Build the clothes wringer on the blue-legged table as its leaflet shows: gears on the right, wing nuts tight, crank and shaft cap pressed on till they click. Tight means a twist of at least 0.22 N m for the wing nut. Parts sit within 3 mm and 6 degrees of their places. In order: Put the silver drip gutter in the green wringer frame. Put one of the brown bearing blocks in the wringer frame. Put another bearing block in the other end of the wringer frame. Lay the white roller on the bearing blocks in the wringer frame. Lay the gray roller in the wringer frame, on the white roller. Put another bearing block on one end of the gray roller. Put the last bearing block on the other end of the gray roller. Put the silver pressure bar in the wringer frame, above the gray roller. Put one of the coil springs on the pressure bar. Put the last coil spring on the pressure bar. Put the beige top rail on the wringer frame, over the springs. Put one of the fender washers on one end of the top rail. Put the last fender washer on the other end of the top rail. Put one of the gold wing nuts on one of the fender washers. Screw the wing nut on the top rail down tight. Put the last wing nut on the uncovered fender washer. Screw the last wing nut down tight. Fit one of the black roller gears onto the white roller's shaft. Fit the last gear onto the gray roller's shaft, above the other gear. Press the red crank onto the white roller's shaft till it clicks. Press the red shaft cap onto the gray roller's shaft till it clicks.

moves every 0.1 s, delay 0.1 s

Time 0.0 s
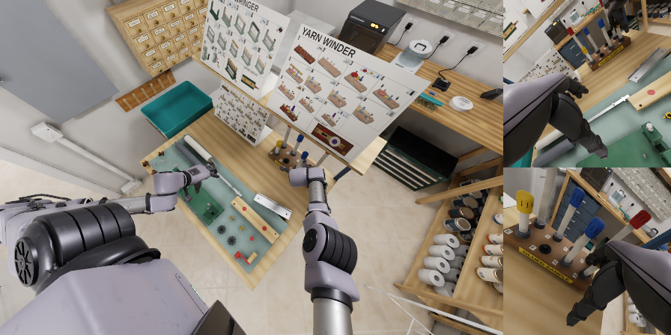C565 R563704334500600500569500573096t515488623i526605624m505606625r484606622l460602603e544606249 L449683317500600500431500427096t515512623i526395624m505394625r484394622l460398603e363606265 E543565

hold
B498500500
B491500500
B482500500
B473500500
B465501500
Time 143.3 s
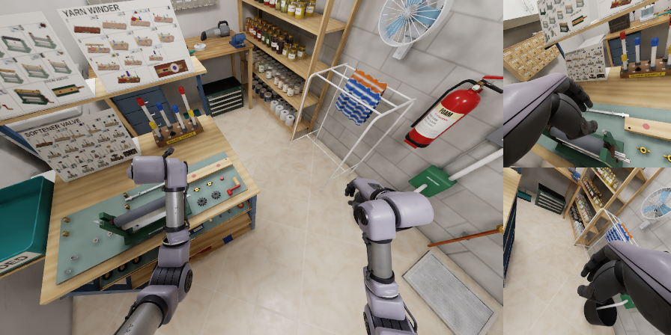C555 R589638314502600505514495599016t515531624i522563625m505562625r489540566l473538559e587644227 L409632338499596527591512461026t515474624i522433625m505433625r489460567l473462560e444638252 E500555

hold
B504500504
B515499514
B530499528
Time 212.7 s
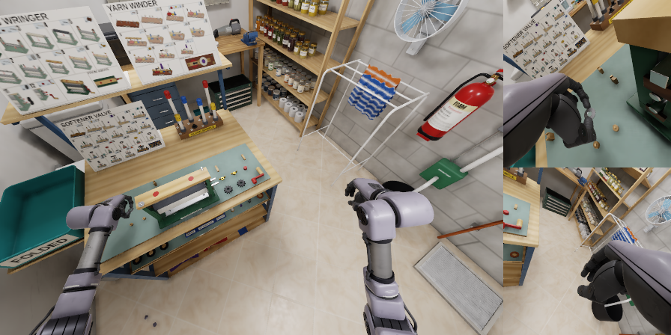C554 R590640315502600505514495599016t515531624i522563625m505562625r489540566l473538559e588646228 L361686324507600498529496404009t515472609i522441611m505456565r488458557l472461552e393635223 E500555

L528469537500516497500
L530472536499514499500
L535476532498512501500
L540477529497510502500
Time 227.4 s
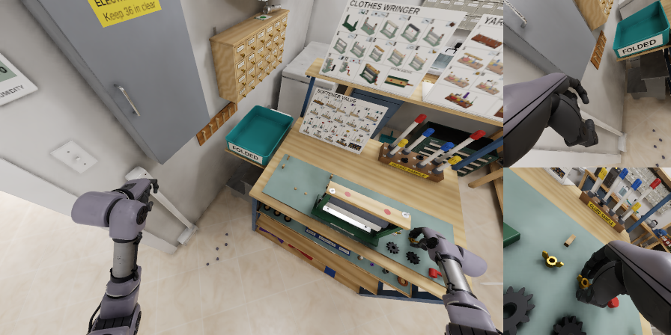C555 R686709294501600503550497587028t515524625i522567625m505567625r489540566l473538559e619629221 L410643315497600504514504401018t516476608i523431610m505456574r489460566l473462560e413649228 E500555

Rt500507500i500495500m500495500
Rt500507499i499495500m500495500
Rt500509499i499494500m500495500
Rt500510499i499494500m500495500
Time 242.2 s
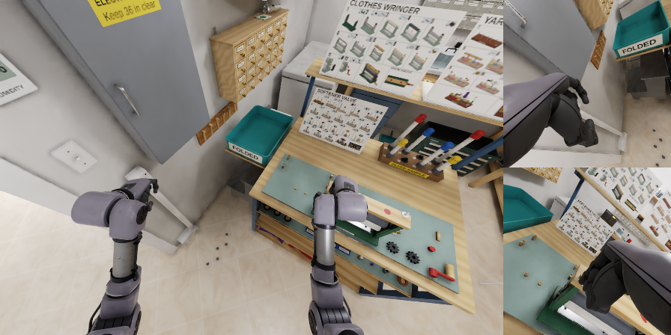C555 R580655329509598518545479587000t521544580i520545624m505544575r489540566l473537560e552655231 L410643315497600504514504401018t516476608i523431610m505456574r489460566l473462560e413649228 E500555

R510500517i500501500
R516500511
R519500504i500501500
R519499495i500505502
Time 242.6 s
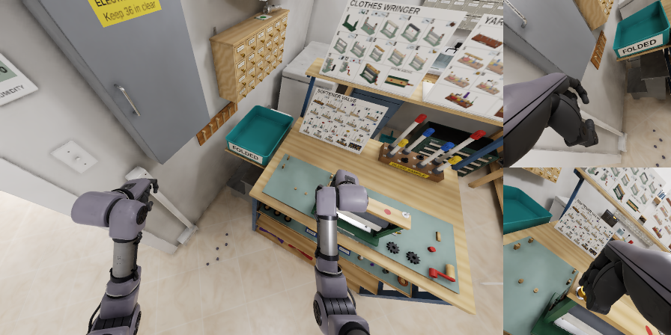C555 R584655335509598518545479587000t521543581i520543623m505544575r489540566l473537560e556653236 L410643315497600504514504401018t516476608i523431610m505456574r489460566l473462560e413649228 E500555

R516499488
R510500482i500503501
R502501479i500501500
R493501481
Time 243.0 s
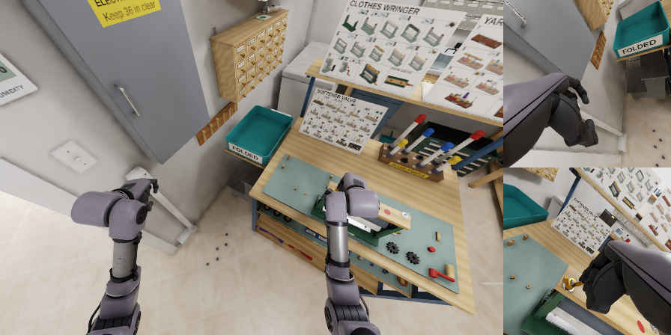C555 R589655330509598519545479587000t521544581i521550626m505544575r489540566l473537560e563654232 L410643315497600504514504401018t516476608i523431610m505456574r489460566l473462560e413649228 E500555

R486501486i500501500
R481501494i500497499
R480501502i500495499
R483501511
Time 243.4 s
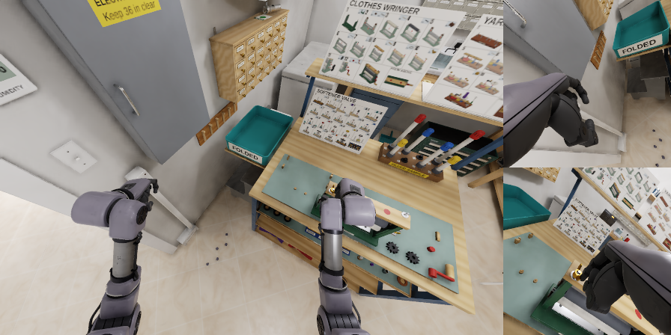C555 R584655326510598519545479587000t521544581i521553626m505544575r489540566l473537560e558656228 L410643315497600504514504401018t516476608i523431610m505456574r489460566l473462560e413649228 E500555

R487500517i500495498
R496500520i500496498
R505500520i500496499
R513500514i500499500
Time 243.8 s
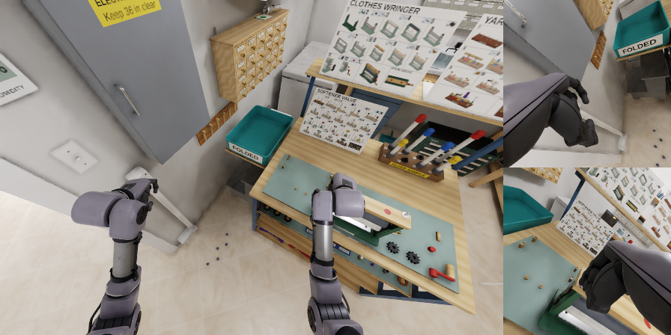C555 R580655332509598518545479587000t521544581i520542622m505544575r489540566l473537560e552654233 L410643315497600504514504401018t516476608i523431610m505456574r489460566l473462560e413649228 E500555

R518500508
R520499500i500504502
R519499493i500505502
R514500485i500505502
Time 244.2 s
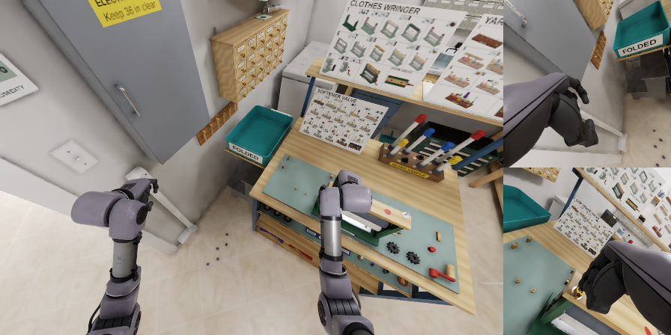C555 R586655335509598519545479587000t521544580i520540622m505544575r489540566l473537560e559653235 L410643315497600504514504401018t516476608i523431610m505456574r489460566l473462560e413649228 E500555

R509502480i500504501
R499502480i500502500
R490501482i500502500
R483500489i500502501
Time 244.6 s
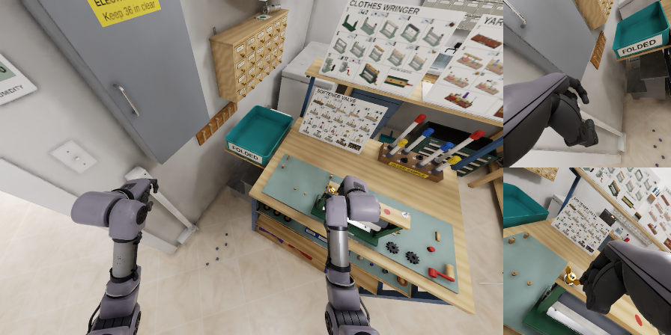C555 R588655328510598519545479587000t521544580i520546624m505544575r489540566l473537560e563655229 L410643315497600504514504401018t516476608i523431610m505456574r489460566l473462560e413649228 E500555

R481500497i500503501
R481501506i500504501
R484501512i500502500
R490500510i500503501
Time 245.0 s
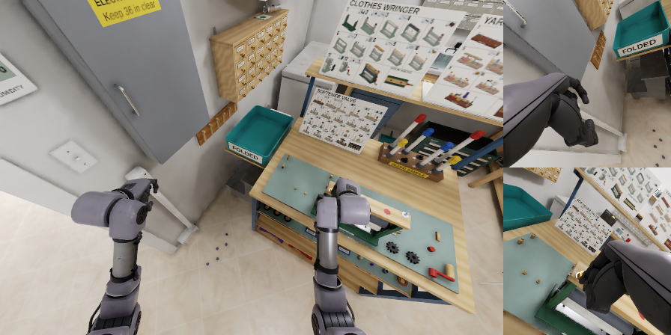C555 R581655327509598519545479587000t521544580i520546624m505544575r489540566l473537560e554655228 L410643315497600504514504401018t516476608i523431610m505456574r489460566l473462560e413649228 E500555

hold
hold
hold
R502500506i500505501
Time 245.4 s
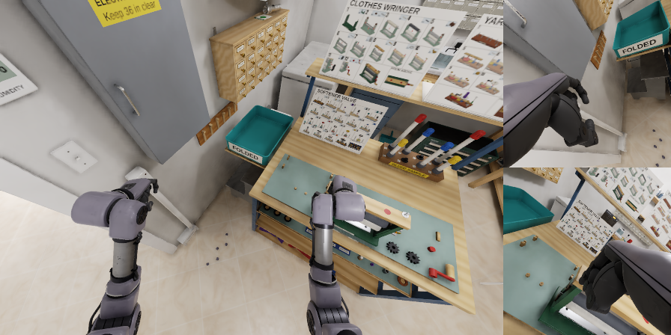C555 R579655329509598519545479587000t521544581i520546624m505544575r489540566l473537560e551655231 L410643315497600504514504401018t516476608i523431610m505456574r489460566l473462560e413649228 E500555

R503499510
R504499512
R505499510
R506500508
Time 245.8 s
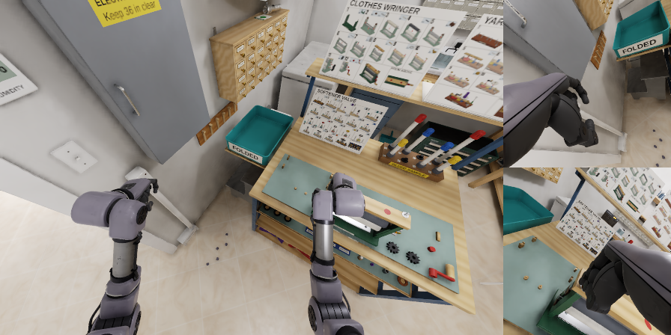C555 R580655332509598518545479587000t521544581i520544623m505544575r489540566l473537560e552654233 L410643315497600504514504401018t516476608i523431610m505456574r489460566l473462560e413649228 E500555

R506500507
Ri501509503
Ri501510503
Ri501511504
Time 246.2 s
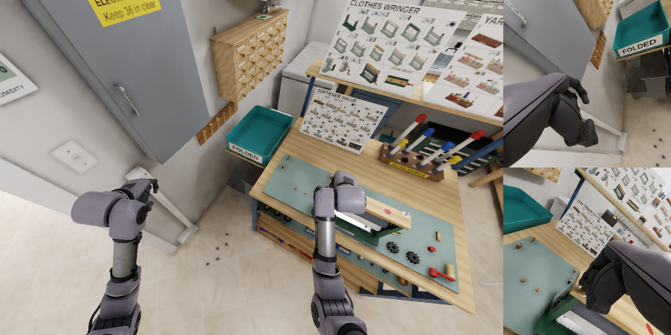C555 R582655334509598518545479587000t521543580i520543623m505544575r489540566l473537560e554653235 L410643315497600504514504401018t516476608i523431610m505456574r489460566l473462560e413649228 E500555

hold
R502499502i501509503
R504499502i501511504
R506499503i501512504
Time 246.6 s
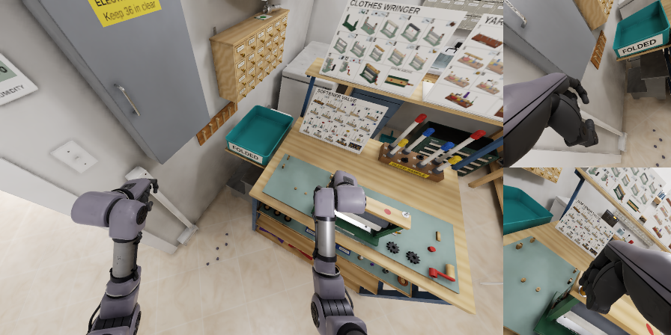C555 R582655334509598518545479587000t521544581i520544623m505544575r489540566l473537560e554653235 L410643315497600504514504401018t516476608i523431610m505456574r489460566l473462560e413649228 E500555

R507499503i501513504
R507500502i501512504
R506499502i501513504
Ri501515505
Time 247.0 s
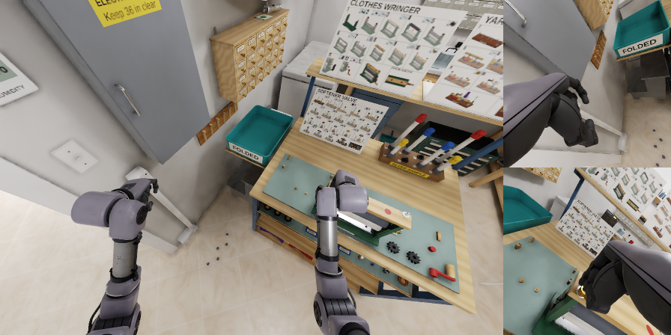C555 R583655335509598519545480587000t521544581i520543623m505544575r489540566l473537560e556653235 L410643315497600504514504401018t516476608i523431610m505456574r489460566l473462560e413649228 E500555

hold
Ri501516505
Ri501514505
R506500501i501515505
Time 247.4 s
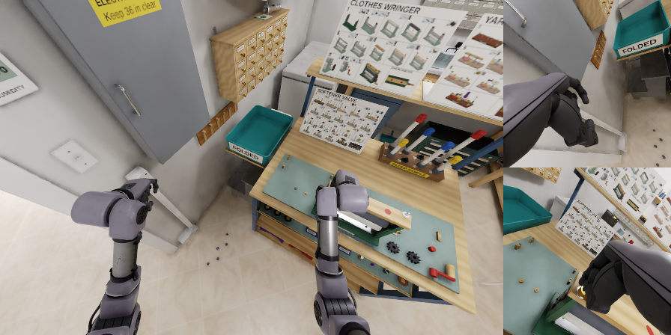C555 R583655335509598519545480587000t521544581i520544623m505544575r489540566l473537560e557653235 L410643315497600504514504401018t516476608i523431610m505456574r489460566l473462560e413649228 E500555

R507500501
hold
R506499501i501515504
Ri501515504
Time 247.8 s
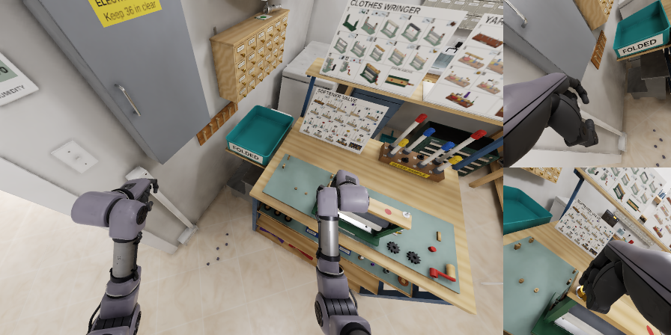C555 R583655335509598519545480587000t521544581i520545624m505544575r489540566l473537560e557653235 L410643315497600504514504401018t516476608i523431610m505456574r489460566l473462560e413649228 E500555

R506499501i502517504
R505499501i502517504
R500498500
R494495499i502518504
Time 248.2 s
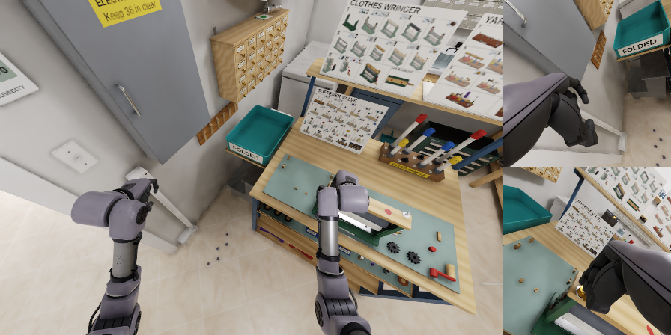C555 R583656335509598519545480587000t521544580i520546624m505544575r489540566l473537560e557653235 L410643315497600504514504401018t516476608i523431610m505456574r489460566l473462560e413649228 E500555

R493485499
R495476499i501512502
R498474499i499494499
R498478499i499491498
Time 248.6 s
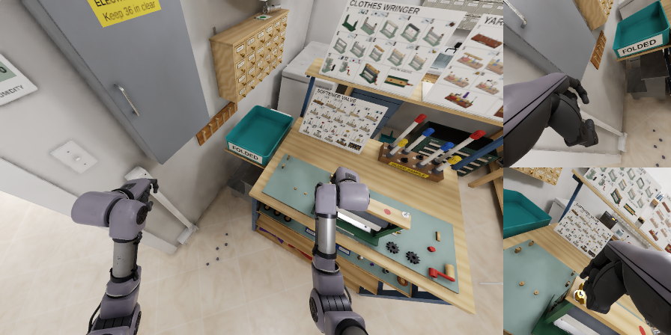C555 R581648334509598519545479587000t521544581i522560628m505544575r489540566l473537560e553652238 L410643315497600504514504401018t516476608i523431610m505456574r489460566l473462560e413649228 E500555

R499487499i499490497
Ri500495498
R500499500
Ri500498499
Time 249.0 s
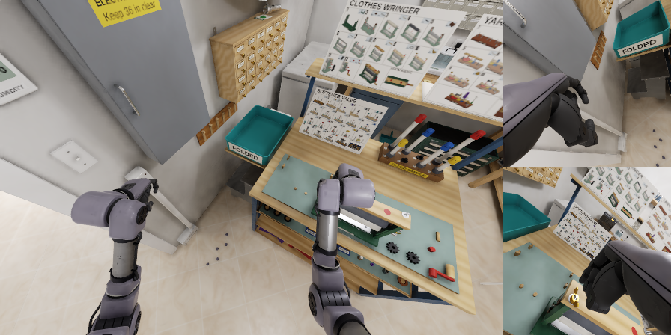C555 R581644334509598519545479587000t521544581i520548624m505544575r489540566l473537560e553650241 L410643315497600504514504401018t516476608i523431610m505456574r489460566l473462560e413649228 E500555

Ri500497499
hold
Rt500500502i500502501
Rt499498517i502518505m500501511
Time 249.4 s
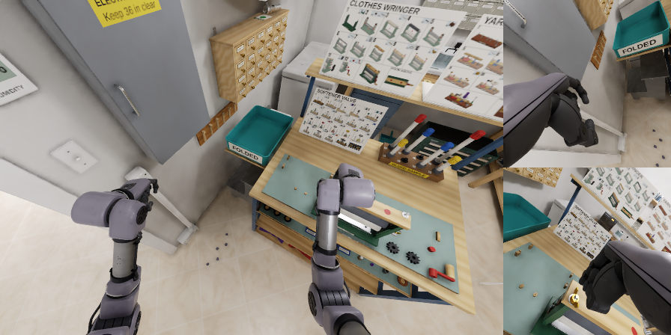C555 R581644334509598519545479587000t521544581i520545623m505544575r489540566l473537560e553650241 L410643315497600504514504401018t516476608i523431610m505456574r489460566l473462560e413649228 E500555

Rt497481538i503536506m500510532
Rt496458539i504545501m500539546
Rt496449523i504538497m500559536
Rt498467506m500550515
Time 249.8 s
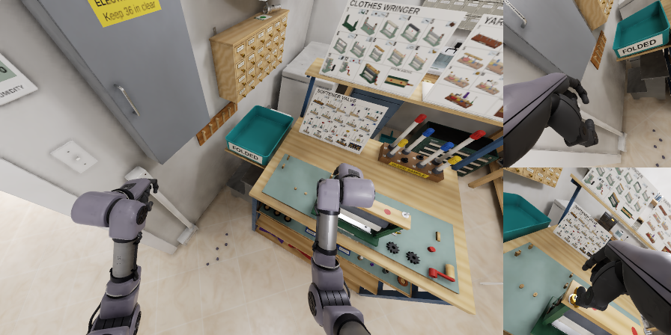C555 R581644334509598519545479587047t517515623i524588629m505568619r489540566l473537560e553650241 L410643315497600504514504401018t516476608i523431610m505456574r489460566l473462560e413649228 E500555

Rt499484498i501512497m500524502
Rt500494498m500508499
hold
hold
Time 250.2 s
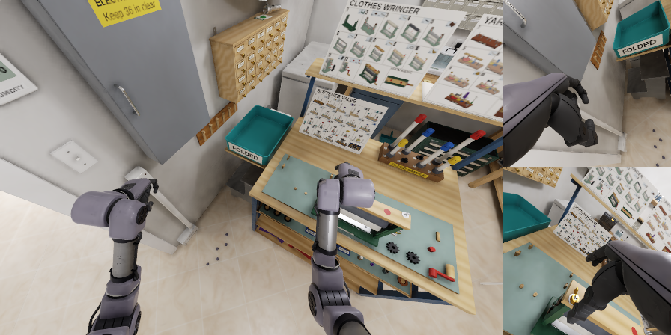C555 R581644334509598519545479587096t515490623i526605625m505605625r489540566l473537560e553650241 L410643315497600504514504401018t516476608i523431610m505456574r489460566l473462560e413649228 E500555

B501497501
B503490504
B505479509
B508468514
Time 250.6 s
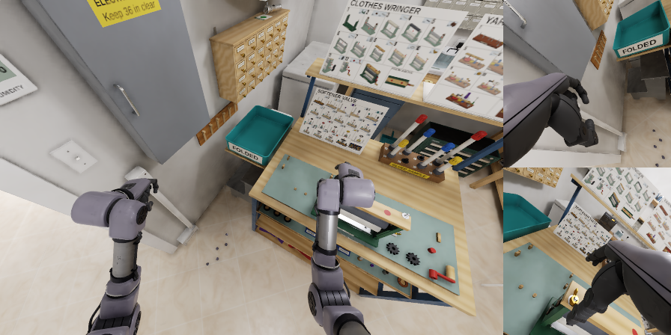C555 R583641331509598519546479587096t515488623i526605625m505606625r489540566l473537560e554648238 L413640313497600504514504401018t516476608i523431610m505456574r489460566l473462560e414647226 E500555

B511458518
B514449521
B515443524
B516439527
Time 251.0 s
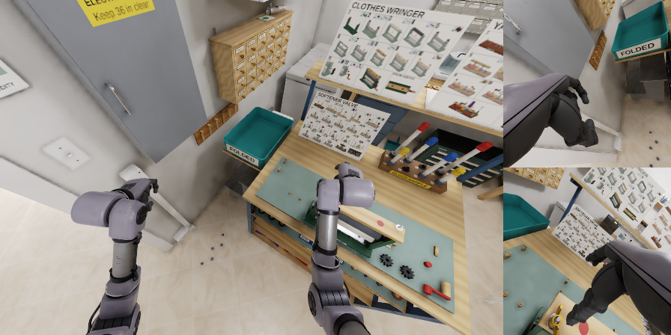C555 R583642332509598519545479587096t515488623i526605625m505606625r489540566l473537560e552649238 L412641312497600504514504401018t516476608i523431610m505456574r489460566l473462560e413647225 E500555

B518435528
B519433529
B518433529
B517435528
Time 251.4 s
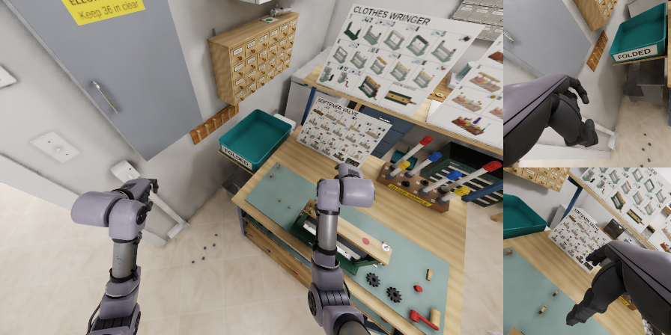C555 R583639334510598519545479587096t515488623i526605625m505606625r489540566l473537560e552646239 L413639314497600504514504401018t516476608i523431610m505456574r489460566l473462560e412645227 E500555

B517438527
B516443525
R499500500 B514450522
B511458518
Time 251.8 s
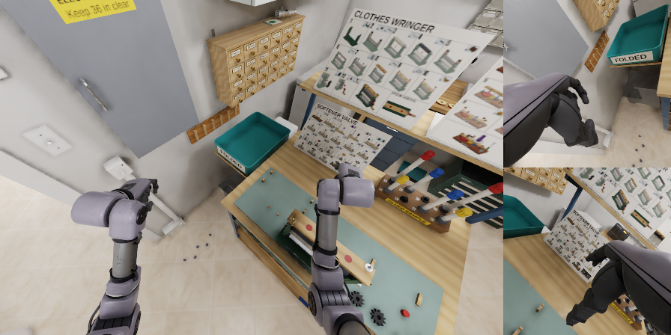C555 R580641331510598519545479587096t515488623i526605625m505606625r489540566l473537560e549648237 L409640312497600504514505401018t516476608i523431610m505456574r489460566l473462560e409647224 E500555

B508468514
B506477510
B503489505
hold
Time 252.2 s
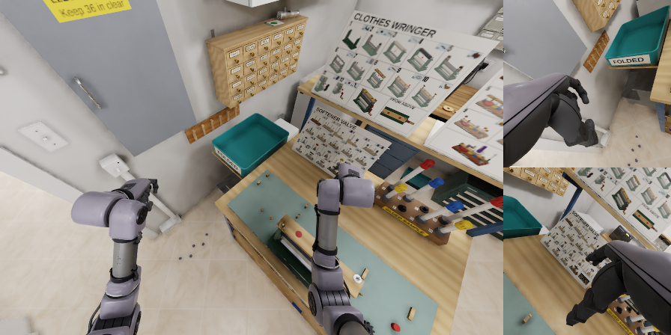C555 R582640330510598519546479586096t515488623i526605625m505606625r489540566l473537560e552647237 L411639312497600504513504401018t516476608i523431610m505456574r489460566l473462560e412646225 E500555

hold
hold
hold
hold
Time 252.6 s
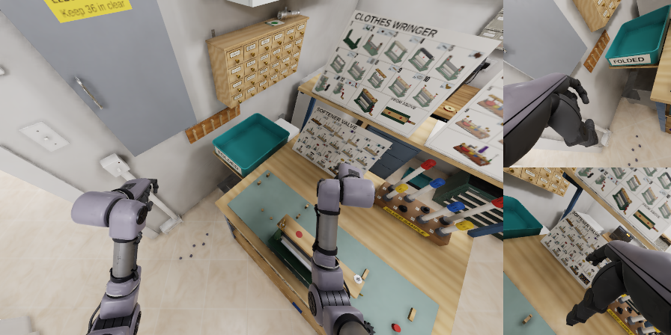C555 R581640329510598519546479586096t515488623i526605625m505606625r489540566l473537560e552647237 L411639312497600504513504401018t516476608i523431610m505456574r489460566l473462560e412646225 E500555

hold
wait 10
R503502498499494500500t500507501i500498500m500497500
R505504496498487500500t500511501i499495501m500494500
R506505494498483500500t499513501i499492500m500491500
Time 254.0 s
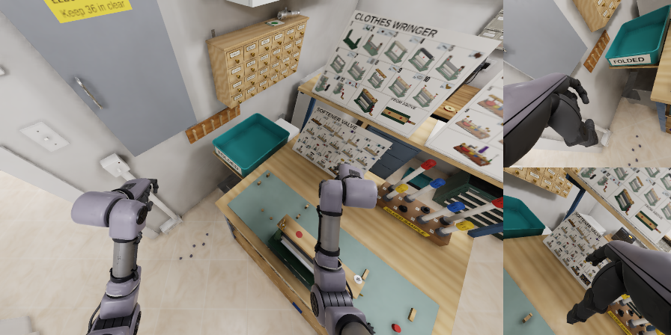C555 R582641329509598518541480589096t516492624i526602626m505604625r489540566l473537560e554647236 L410639312497600504513504401018t516476608i523431610m505456574r489460566l473462560e412646225 E500555

R505505494498481500500t499511500i499493499m500490500
R504505494498480499500t500511500i499494498m500490500
R504504495499480498500t500511500i499494499m500489500
R503505495500480498500t500511500i499492500m500489500
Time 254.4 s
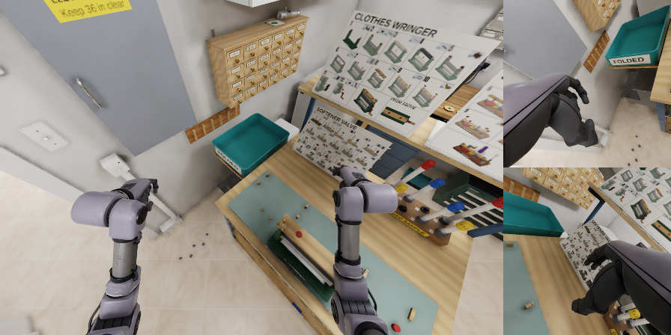C555 R583643327505598517515482597069t515507624i525592625m505591625r489540566l473537560e567648232 L411639312497600504513504401018t516476608i523431610m505456574r489460566l473462560e412646225 E500555

R502506494500480498500t500511500i499491500m500489500
R501506493500480498500t500511500i499490500m500490500
R501506493499480498500t500508500i499490500m500490500
R502507492499480498500t500501500i499489500
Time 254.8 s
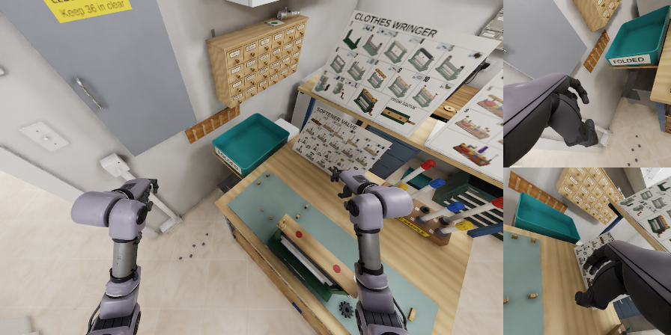C555 R584645324504598518486483597043t515521624i523580625m505578625r489540566l473537560e582647226 L410639312497600504513504401018t516476608i523431610m505456574r489460566l473462560e412646225 E500555

R502509491499480499500t500501500i500495500m500495500
R502509489499480499500t500502500i500496500m500496500
R502509488499480499500t500501500i500499500m500499500
R503510486499480499500t501506499i500496499m500497499r500501498l500500498
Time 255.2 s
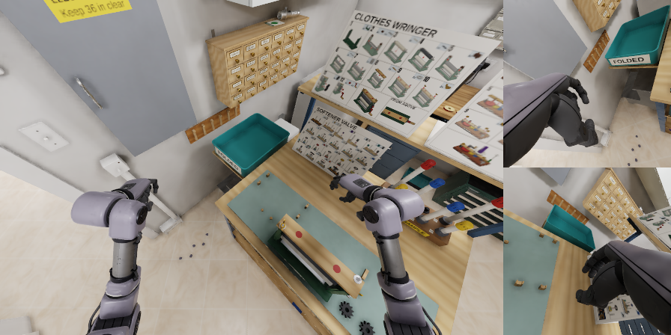C555 R584649320502599517458485590033t515523624i523572625m505570625r489540566l473537560e596642220 L410639312497600504513504401018t516476608i523431610m505456574r489460566l473462560e412646225 E500555

R505511485499480500500t500501500i500498500m500499500r500501500l500501500
R507511483498480500500t500502500i500499500m500499500l500501500
R509511482497480500500t500498501i500501501m500500501r500500501l500500501
R510512481498480499500i500500501
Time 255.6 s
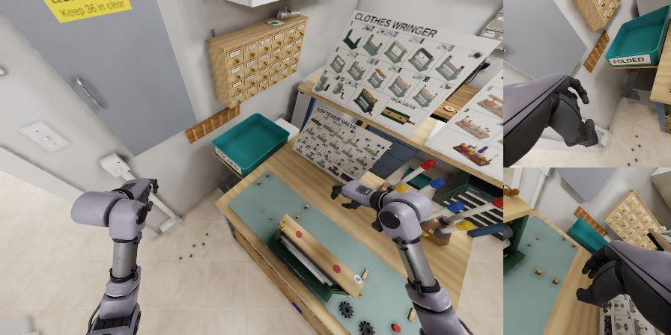C555 R586653313498599515434488574029t515526624i523570625m505569625r489541566l473538559e609634214 L411639312497600504513504401018t516476608i523431610m505456574r489460566l473462560e412646225 E500555

R512512480498481499500t500499500
R515512479498480499500i500499500
R517512479497480499500
R517513479498480499500
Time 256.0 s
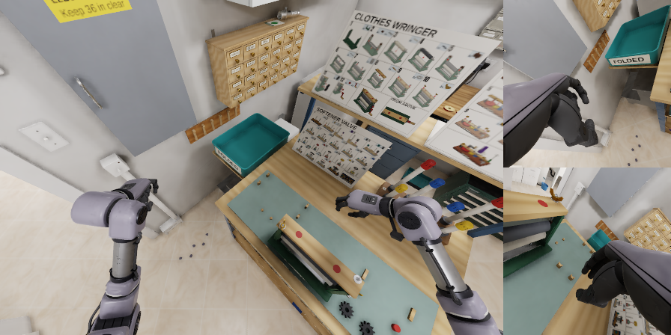C555 R592658305497599512415491552030t515525624i522569626m505569626r489541566l473538559e620625209 L411639312497600504513504401018t516476608i523431610m505456574r489460566l473462560e412646225 E500555

R517513479499480498500
R517513478499480498500
R516514478498481498500
R515515477498480498500
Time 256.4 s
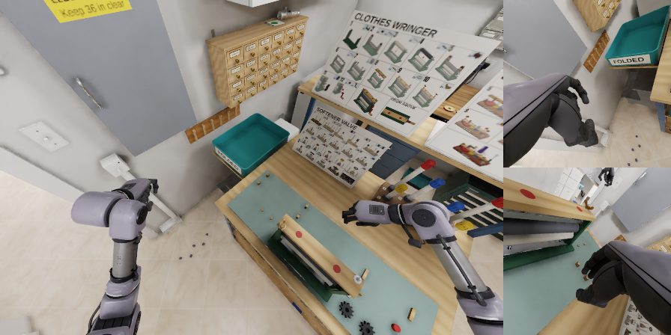C555 R598663296496600509404494526030t515525624i522569626m505569626r489541566l473538559e625618207 L411639312497600504513504401018t516476608i523431610m505456574r489460566l473462560e412646225 E500555

R513515476499480499500
R511515476499480499500
R510516476498480499500
R508517475498480499500
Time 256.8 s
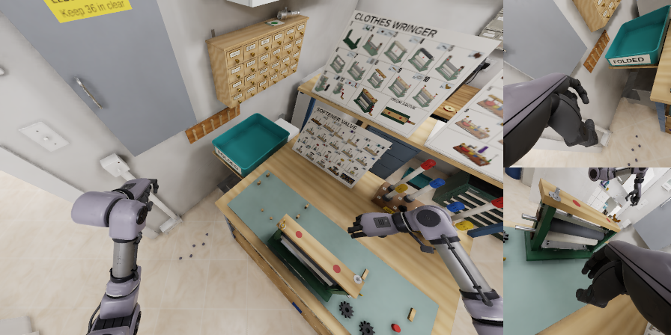C555 R604670285496600506400496497030t515525624i522569626m505569626r489541566l473538559e626617206 L411639312497600504513504401018t516476608i523431610m505456574r489460566l473462560e412646225 E500555

R506518473498480499500
R505519470498480499500
R503519469498480500500
R500520467498480500500
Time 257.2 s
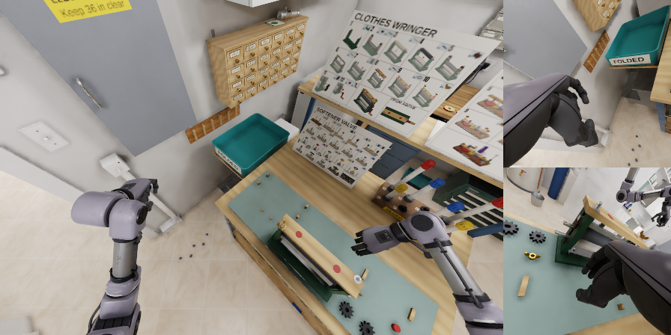C555 R606677274495600503405496469030t515525624i522569626m505569626r489541566l473538559e624620205 L410639312497600504513504401018t516476608i523431610m505456574r489460566l473462560e412646225 E500555

R498520465498481499500
R496520462498481498500
R495520459498480498500
R493518460498481499500
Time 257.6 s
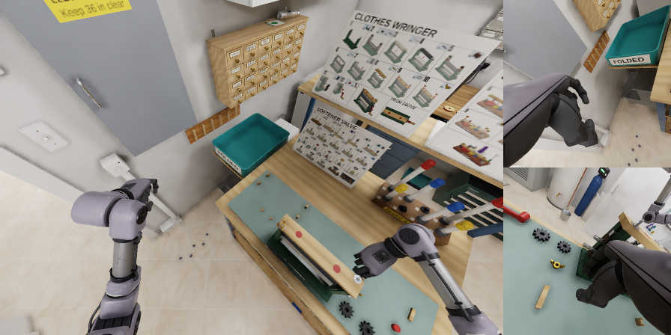C555 R605686258496600499418497443030t515525624i522569626m505569626r489541566l473538559e622622198 L411639312497600504513504401018t516476608i523431610m505456574r489460566l473462560e412646225 E500555

R492514464499484499500
R495508478500491499500
hold
hold
